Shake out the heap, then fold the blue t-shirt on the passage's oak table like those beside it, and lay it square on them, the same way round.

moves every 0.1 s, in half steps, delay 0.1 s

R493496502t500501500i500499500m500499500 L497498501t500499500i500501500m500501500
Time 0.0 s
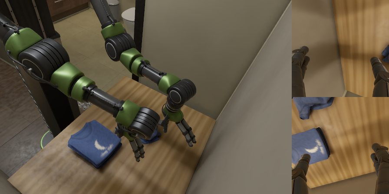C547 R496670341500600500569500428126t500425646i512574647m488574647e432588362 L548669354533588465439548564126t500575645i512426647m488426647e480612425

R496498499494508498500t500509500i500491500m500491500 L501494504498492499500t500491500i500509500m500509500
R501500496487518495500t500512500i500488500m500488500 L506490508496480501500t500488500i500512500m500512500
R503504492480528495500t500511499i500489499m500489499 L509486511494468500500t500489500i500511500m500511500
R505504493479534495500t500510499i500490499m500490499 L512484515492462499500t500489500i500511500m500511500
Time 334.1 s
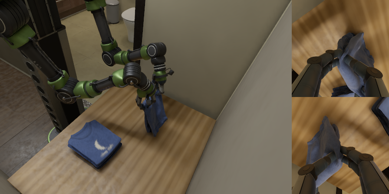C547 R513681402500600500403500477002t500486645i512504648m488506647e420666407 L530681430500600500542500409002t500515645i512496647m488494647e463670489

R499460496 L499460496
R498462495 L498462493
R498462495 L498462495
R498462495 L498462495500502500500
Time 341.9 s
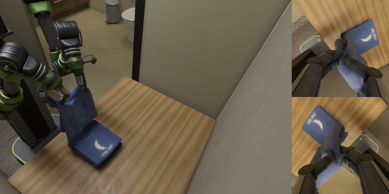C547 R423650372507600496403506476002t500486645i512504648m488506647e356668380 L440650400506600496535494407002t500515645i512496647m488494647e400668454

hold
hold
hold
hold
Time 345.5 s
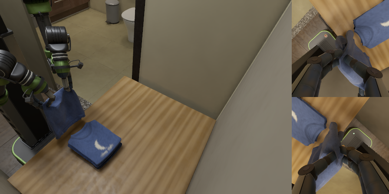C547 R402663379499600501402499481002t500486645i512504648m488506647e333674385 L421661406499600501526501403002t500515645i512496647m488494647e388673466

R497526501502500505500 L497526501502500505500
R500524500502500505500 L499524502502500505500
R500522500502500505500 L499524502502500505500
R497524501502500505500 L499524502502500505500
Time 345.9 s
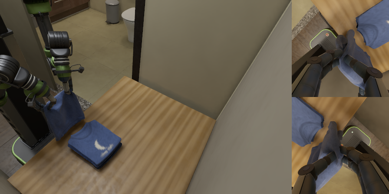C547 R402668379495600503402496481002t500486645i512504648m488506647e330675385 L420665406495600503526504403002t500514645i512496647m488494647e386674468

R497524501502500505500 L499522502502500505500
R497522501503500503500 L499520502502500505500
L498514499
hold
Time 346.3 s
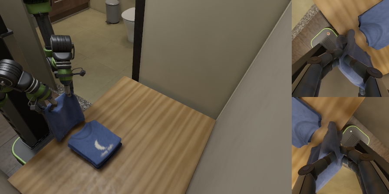C547 R402672379492600505402493481002t500486645i512504648m488506647e327675385 L421670407492600505525507404002t500514645i512496647m488494647e385674470

R499502502 L497502501
hold
hold
hold
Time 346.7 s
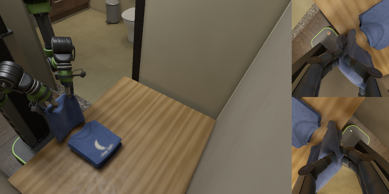C547 R402673379492600505402493481002t500486645i512504648m488506647e327675385 L420670406491600505525507404002t500514645i512496647m488494647e385674471

hold
hold
L499498502
hold
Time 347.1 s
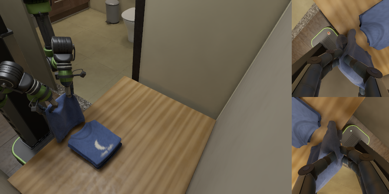C547 R402673379492600505402493481002t500486645i512504648m488506647e327675385 L420670407491600505525507404002t500514645i512496647m488494647e385674471

R499500502
hold
hold
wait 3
R503506503499500502500 L505506504
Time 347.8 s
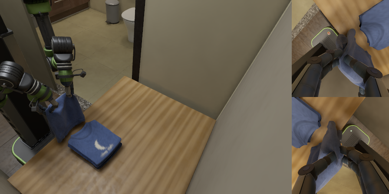C547 R402673380492600505402493481002t500486645i512504648m488506647e327675385 L421670407492600505525507404002t500514645i512496647m488494647e385674470

R511512506 L510512508
R516516508 L516518508500498500500
R520516505 L519516507
R522512503500502500500 L522514503
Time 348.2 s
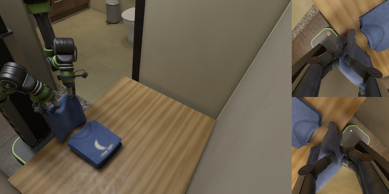C547 R404675380491599505402492481002t500486645i512504648m488506647e328675385 L422672407491600505526507404002t500514645i512496647m488494647e385674472

R523508500 L523508500501498498500
R524504498 L525504496
R523502493500500500500 L525502494
R527500488 L527500488500498500500
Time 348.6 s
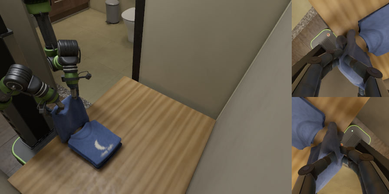C547 R408677380491599505402492481002t500486645i512504648m488506647e330675385 L427674407492600505527507404002t500514645i512496647m488494647e385674471

R531498483 L529498483
R535498478 L532498479
R534500476 L535498478
R534500476 L536498476501498498500
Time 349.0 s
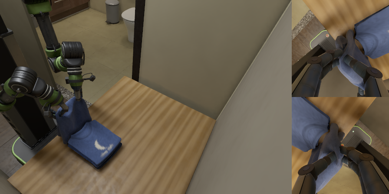C547 R414677377491599505402492481002t500486645i512504648m488506647e335674384 L432674404491599505527508404002t500514645i512496647m488494647e388674468

R533498478 L536498476
R533498478 L533498478
R531498479 L531498479498498499500
R531496479 L531496479
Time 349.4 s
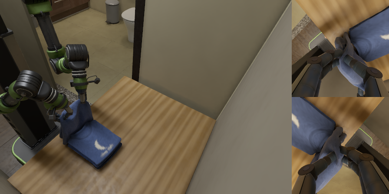C547 R419677373491599505402492481002t500486645i512504648m488506647e340673382 L438674400492600506528508404002t500514645i512496647m488494647e392672464

R529496478 L531496479
R529496478 L531496479500498500500
R529496478 L531496479
R529494478 L529494478
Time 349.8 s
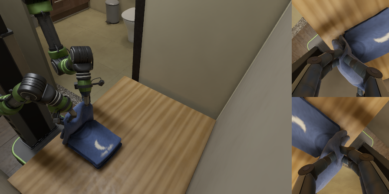C547 R425676369491599505402492481002t500486645i512504648m488506647e346671380 L444674396491599505529508405002t500514645i512496647m488494647e397670460

R526494479 L527494478
R517496487 L518496485
L509496493
R501498498
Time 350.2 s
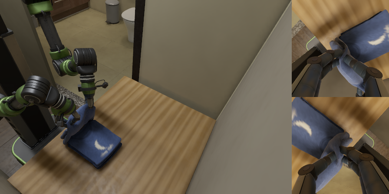C547 R429676366491599505402492481002t500486645i512504648m488506647e349670379 L447673393491599505530508405002t500514645i512496647m488494647e400669457

hold
hold
hold
hold
R511500493 L513500492500498500500
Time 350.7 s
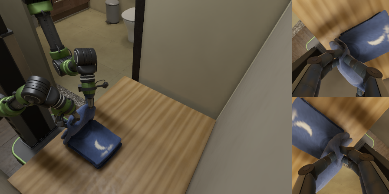C547 R429676366491599505402492481002t500486645i512504648m488506647e349670379 L448673393492600505530508405002t500514645i512496647m488494647e400669457

R524500485501500503500 L526502481501498503500
R533502478 L536506474
R537504473501502503500 L540508471503500503500
R536508474501502503500 L539510473501500503500
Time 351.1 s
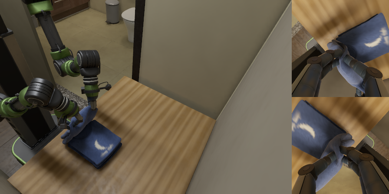C547 R433676363490599506402491481002t500486645i512504648m488506647e354668377 L453674390490599506530509405002t500514645i512496647m488494647e404667454

R534508476501502503500 L536510474501500503500
R531508477501502503500 L534510476501498503500
R531510477501502503500 L534512476501498503500
R531512477503502503500 L534514476501500504500
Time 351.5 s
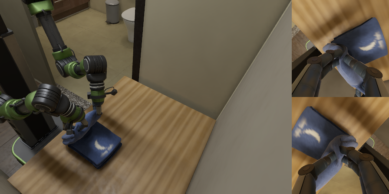C547 R438678360488599507402489482002t500486645i512504648m488506647e357667375 L458676386488599507530511405002t500514645i512496647m488494647e407665451

R531514477502502505500 L534516476502502505500
R529516476502502505500 L532518475502502505500
R529520478502500505500 L531520477502502505500
R527522478502500505500 L529524478502500505500
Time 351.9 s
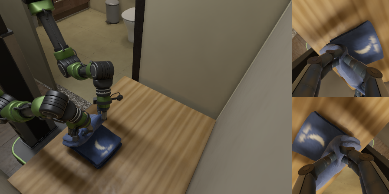C547 R444681356485598509402487483002t500486645i512504648m488506647e362664373 L464679382485599509530513405002t500514645i512496648m488494647e411662448

R526524479502502505500 L528526480502500505500
R524524481502502505500 L526526479502502505500
R524524481502502505500 L526526481502502505500
R520522484502502505500 L523524483502502505500
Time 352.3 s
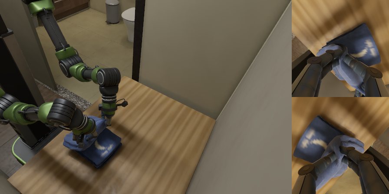C547 R449685352481598511403483484002t500486645i512504648m488506647e367661370 L469684378482598511528516405002t500514645i512496648m488494648e416658444

R520522486 L520522486502500505500
R517520489503502503500 L517520487
R515520488503500503500 L515522488501500503500
R514520490503500503500 L515522488501500503500
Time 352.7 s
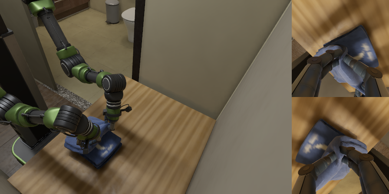C547 R452689349479597513403481484002t500486645i512504648m488506647e370659368 L472688375479597512528518406002t500514645i512496648m488494648e419656442

R514520490501500504500 L514522490503500503500
R514522490501502504500 L514522490503500503500
R512520489501502504500 L513522492502500505500
R512520489501502503500 L514522490
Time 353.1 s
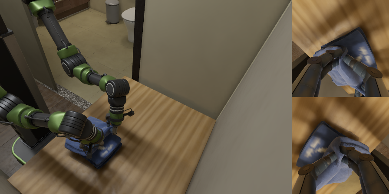C547 R454692348476596514404479484002t500486645i512504648m488506647e372658367 L475691373477596514527520406002t500514645i512496648m488494648e421654440

R510520491501502503500 L511522491501500503500
R506514496 L506516494501500503500
hold
R500500500500500500500
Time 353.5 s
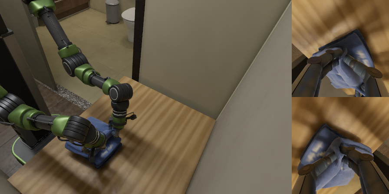C547 R456695346475596515404477485002t500486645i512504648m488506647e374656366 L477695372475596515527522406002t500514645i512496648m488494648e423651439

hold
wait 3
R500504500 L502502501
R503506499 L505506498500502500500
R505510498501502503500 L510508497
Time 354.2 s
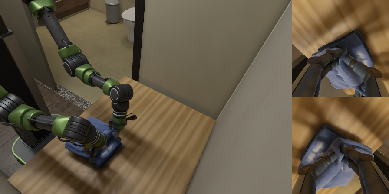C547 R456696346475596515404477485002t500486645i512504648m488506647e374656366 L477695372475596515527522406002t500514645i512496648m488494648e423651439

R507510498 L510510495499502502500
R507510498 L510510495499502502500
R506510500 L510510495
R506508500500502500500 L510510497502502501500
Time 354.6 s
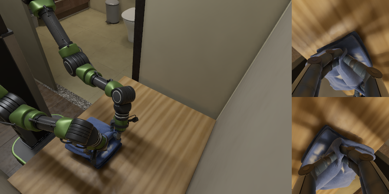C547 R458698346474595516404476486002t500486645i512504648m488506647e375654365 L479697371474595515525522406002t500514645i512496648m488494648e425649437

R504508499 L510510497502502501500
R505508498499502502500 L511508498
R505510498501502503500 L512508496499502502500
R507510498 L512510496499502502500
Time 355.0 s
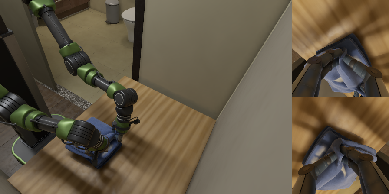C547 R459699345473595516404475486002t500486645i512504648m488506647e376654365 L481699370473595516524523406002t500514645i512496648m488494648e427647436

R506510500 L510510497499504502500
R504508501500502500500
hold
R497500501
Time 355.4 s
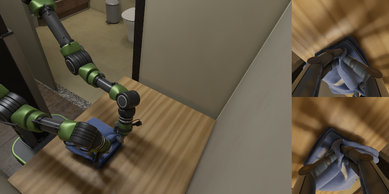C547 R460701345473595517404475487002t500486645i512504648m488506647e378652365 L482700369473595517522523405002t500514645i512496648m488494648e429645435

hold
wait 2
R500502500502500505500 L500502500503498503500
R500502500505500510500 L502504501507496509500
R501504498506500513500 L503504499509496511500
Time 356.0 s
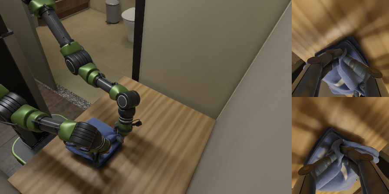C547 R460701345471594518404473487002t500486645i512504648m488506647e379651364 L482701369472594517522524406002t500514645i512496648m488494648e430643434

R501504498507502515500 L503504499510496514500
R501504498507502515500 L503504499510496514500
R500504500506502515500 L502504501509496511500
L499502502506498508500
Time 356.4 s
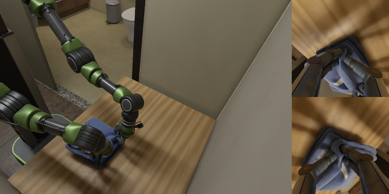C547 R460702345465591521407467487002t500486645i512504648m488506647e382647362 L483702369465591521523530407002t500514645i512496648m488494648e434637431

R497502501502500505500
hold
hold
hold
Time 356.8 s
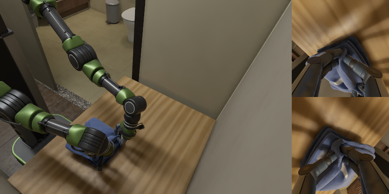C547 R460702345461589523408463487002t500486645i512504648m488506647e385645361 L483702369461589523522534408002t500514645i512496648m488494648e436632429

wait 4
L496498505
hold
hold
hold
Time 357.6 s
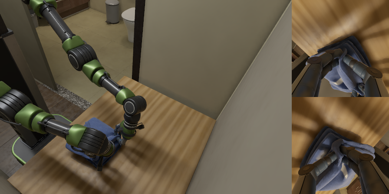C547 R460702345461589523408463486002t500486645i512504648m488506647e385645361 L483702369461589523522534408002t500514645i512496648m488494648e436633429

R497498501m500489495 L497496503t500487495i500512494
Rt500507497i500495496m500496497 L497494501t500493496i500504496m500505496
R498496499t500496499i500510499m500510499 L499492502t500504500i500490499m500491499
R496496499t500488500i500520499m500519499 Lt500512500i500480499m500482499
R497494497498502499500t500486501i500520499m500519500 L501492504t500514501i500479500m500481500
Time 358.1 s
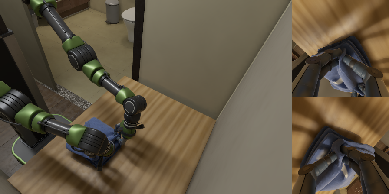C547 R460702345461589523408463486008t500485644i512509647m488510646e385645361 L483702369461589523522534408008t500516645i512491647m488489647e436633429

R496494499t500487501m500516500 Li500486500m500487500
R498494499t500494501i500506500 L499492504t500504500i500494500m500495500
R498494499t500499500m500502500 L499492504i500499500
Rt500502500m500498500
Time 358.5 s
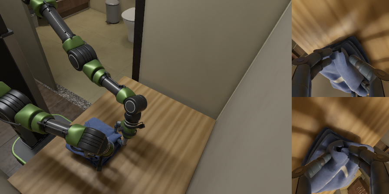C547 R460701344461589523408463487038t500471645i512526646m488528646e385645361 L483701369461589523522534408036t500527645i512474647m488474647e436633429

hold
hold
hold
R500494500499500497500 L500496500501500498500
R501492498498500495500 L503492497499500496500
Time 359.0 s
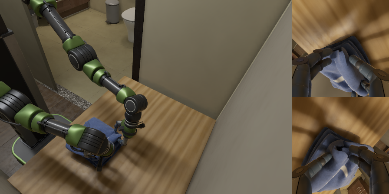C547 R460701344461589523408463488036t500473645i512526647m488526646e385645361 L484700370461589523522534408036t500527645i512474647m488474647e436632429

R503488497498498493500 L504490495498500495500
R504486495498498493500 L506486496496500494500
R504484495496498492500 L505484498496500494500
R504482495496498492500 L506482500496500492500
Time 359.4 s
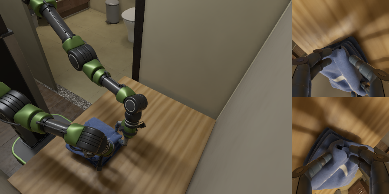C547 R461700343464591522407466487036t500473645i512526647m488526646e384645361 L485699369463590523523532408036t500527645i512474647m488474647e436633429

R505480493496498492500 L506482502496500492500
R506478494496498492500 L506480502496500492500
R506476494496500492500 L506476502496500494500
R505476493496500492500 L505476504496500494500
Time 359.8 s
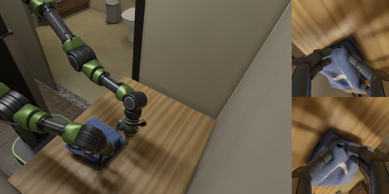C547 R462696342468593520406470487036t500473645i512526647m488526646e383646361 L487696368467592520524529407036t500527645i512474647m488474647e435635431

R505474493496498492500 L504474506494500492500
R503472492495496490500 L504474506493500489500
R501468492494494487500 L506468508492500487500
R499466489494494487500 L506466508492500487500
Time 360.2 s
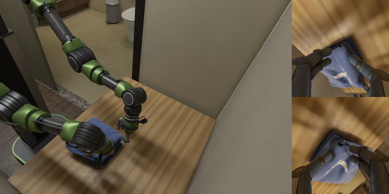C547 R464692340472595517404474486036t500473645i512526647m488526646e382647361 L488692369472594517526524406036t500527645i512474647m488474647e433639433

R496462486494494487500 L507462511494500487500
R497458484494494487500 L507460511494500487500
R495456483494494485500 L509456511493500489500
R493454483494494485500 L508454513491500489500
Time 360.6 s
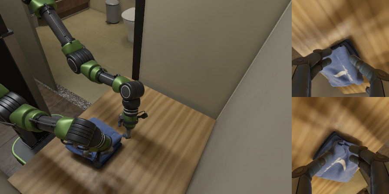C547 R464686338479597513403481484036t500473645i512526647m488526646e380649361 L490686370479597513527519406036t500527645i512474647m488474647e431643435

R493452483494494487500 L510452514491500489500
R493452483494494487500 L508452513494500487500
R494464487 L505464510
L502480507498500495500
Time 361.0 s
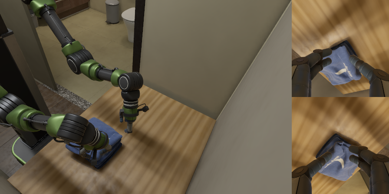C547 R463680335485599509403487482036t500473645i512526647m488526646e379650360 L491680372485598509528513405036t500527645i512474647m488474647e430645437

hold
hold
hold
hold
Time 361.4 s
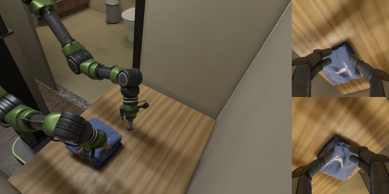C547 R463678334487599508403489481036t500473645i512526647m488526646e379650360 L492678372487599508528511405036t500527645i512474647m488474647e430645438

R497498503501494498500t500491500i500508500m500509500 L480498510499502497500t500508500i500491500m500491500
R496500505503486497500t500488500i500512500m500512500 L464498517498506495500t500511500i500488500m500488500
R495502507504482495500i500510500 L449500525497508490500t500510500
R495502509504480495500 L447502526495508490500
R495504509505480493500 L445502525495508490500
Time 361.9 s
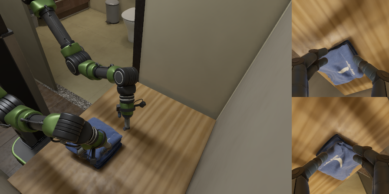C547 R463678335488599509404491474057t500462646i512536647m488536646e378650360 L487678375491599507526509404057t500538645i512464647m488464647e424652441

R495504509505478493500 L445504523495508490500
R496506511506478496500 L446504522497508490500
R496508511506478496500 L449506518497508490500
R497508514506480496500 L450506517496508492500
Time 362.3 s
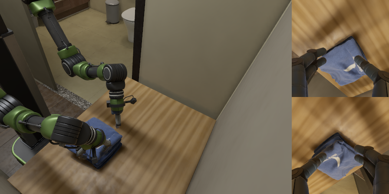C547 R462679336490599510407495463059t500461645i512537647m488538646e377651359 L479678378496600505523505403059t500539645i512462647m488463647e418657445

R497508514504480495500 L452506515496508492500
R497508516504480495500 L453506513495510490500
R497510516504480495500 L454506510495510490500
R497510516505478498500 L453508507498510489500
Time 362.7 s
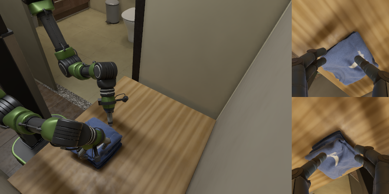C547 R462681338492599511413498452059t500461645i512537647m488538646e377651359 L471680380503600502517501402059t500539645i512462647m488462647e409664450

R498510518504478499500 L456510506499508489500
R500510519504478501500 L456512504499510489500
R501512522504478501500 L457514502499510489500
R502514524503478503500 L456518499502510488500
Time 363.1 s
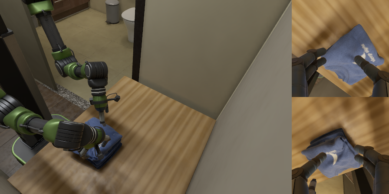C547 R462682341491599513418500442059t500461645i512537647m488538646e377651359 L465681381508600501513500401059t500539645i512462647m488462647e405666453

R503516527503478503500 L456520498502510488500
R505516529503478503500 L457522496502510488500
R504518531503478503500 L457524496500510487500
R506520532503478503500 L458524494500510487500
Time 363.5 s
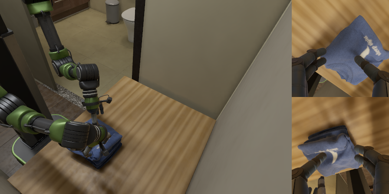C547 R463685345487598513426500432059t500461645i512537647m488538646e380649360 L458684380515599501507500400059t500539645i512462647m488462647e399669456

R505520534503476503500 L458526492500510487500
R507520534504476501500 L459528490500510487500
R507520534504478501500 L462528489499510489500
R506514525 L473520493501508492500
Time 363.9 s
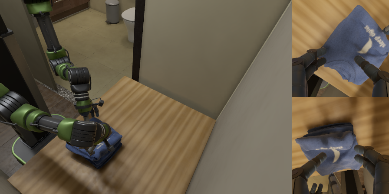C547 R464688350484598513436500423059t500461645i512537647m488538646e382647361 L452689379522598500501500400059t500539645i512462647m488462647e393671460

R501508515 L485510495
hold
hold
hold
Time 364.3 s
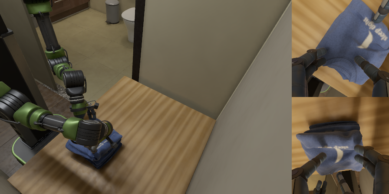C547 R465691353483598513441500419059t500461645i512537647m488538646e383647362 L448691378526597500498500400059t500539645i512462647m488462647e390672461

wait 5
L499502502
L499506502
L499512502
L499514502
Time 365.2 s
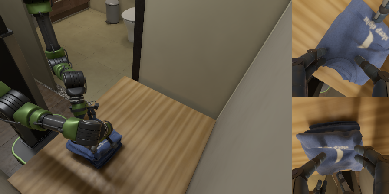C547 R465691353483598513441500420059t500461645i512537647m488538646e383647362 L449692378525597500498500400059t500539645i512462647m488462647e390672462

L498514499
L498514499
L497512501
L499512502
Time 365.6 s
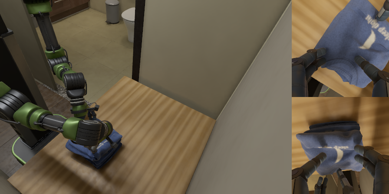C547 R465691353483598513441500420059t500461645i512537647m488538646e383647362 L449695378525597500498500400059t500539645i512462647m488462647e390672462

L499514502
L499514502
L497514501
L497514501
